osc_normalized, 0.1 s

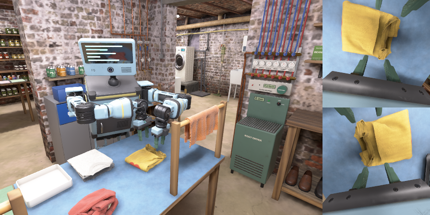R 398 105 931, 10 3 -99, 43 -90 1, 47. L 516 157 931, -10 -4 -99, -43 90 1, 47. Base. Camera 1381 -256 1478, -85 42 -32, 44 90 1

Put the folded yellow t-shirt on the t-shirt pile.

[0.032, -0.063, 0.020, 0.000, 0.000, 0.000, 0.15, 0.030, -0.062, 0.019, 0.000, 0.000, 0.000, 0.15, 0.000, 0.000, 0.000]
